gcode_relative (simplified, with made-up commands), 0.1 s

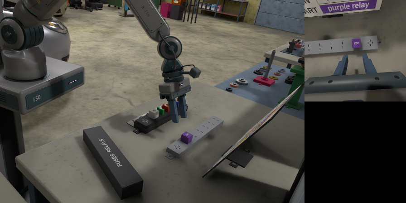R 668 45 90, 34 -10 -93, -29 -96 0, 38. Camera 826 -680 493, -30 85 -44, 91 39 12

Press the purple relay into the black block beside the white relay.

G91 G1 X9.9 Y-4.5 Z-6.6 A0.0 B0.2 C0.0 S37.5
